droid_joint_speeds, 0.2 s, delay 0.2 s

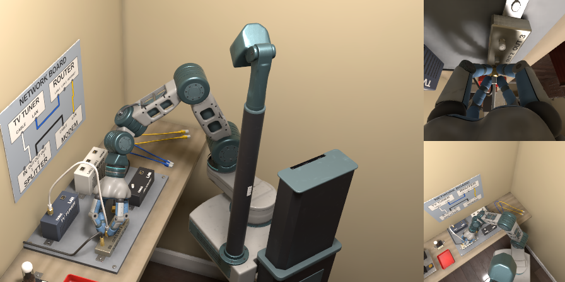R joints -5 -64 20 114 -38 26 -92, 191 451 63, -44 39 -81, -90 -16 41, 18, tips 0 -19 157, 19 0 158, 0 18 158, -19 0 157. Torso joints 552. Base. Camera -910 912 1312, 64 -47 -61, -55 -83 7

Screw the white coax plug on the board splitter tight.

[-0.09, -0.48, -0.58, 0.71, 0.93, -0.72, 1.17, 0.96, 0.000, 0.037, -0.013, -0.034, 0.000, -0.021, 0.000, -0.026, -0.022, 0.023, 0.000, -0.018, 0.000, 0.000, 0.000, 0.00]
